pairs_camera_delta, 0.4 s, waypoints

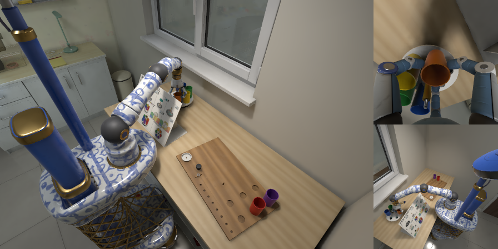R -65 -203 1395, 0 72 69, -90 -31 32, 49, tips 0 -33 138, 28 16 135, -28 16 135. Base. Camera 1675, 0 -71 -70

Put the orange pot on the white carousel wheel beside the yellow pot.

position x=+12 y=+2 z=-2 rotation rx=+0.0 ry=-7.6 rz=-7.5 grip=-15 thumb thumb_x=+0 thumb_y=+5 thumb_z=-2 index index_x=-8 index_y=-5 index_z=-3 middle middle_x=+7 middle_y=-5 middle_z=-3 | base forward=+0 left=+0 turn_left=+0.0
